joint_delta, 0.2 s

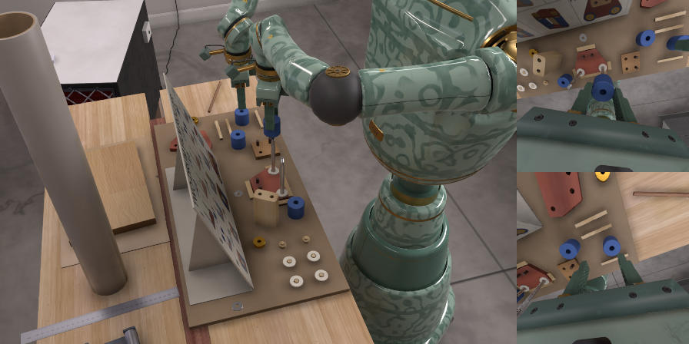R joints 90 67 -113 116 -126 81 -136, 367 -325 114, -1 0 -100, -26 -97 1, 52. L joints 92 -8 -99 86 120 -98 93, 356 -114 196, 0 0 -100, -50 -87 0, 38. Torso joints 442. Base. Camera 679 791 959, -21 -68 -70, -94 33 -3

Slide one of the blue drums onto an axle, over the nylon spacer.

L491500495500491505499462 B500500500
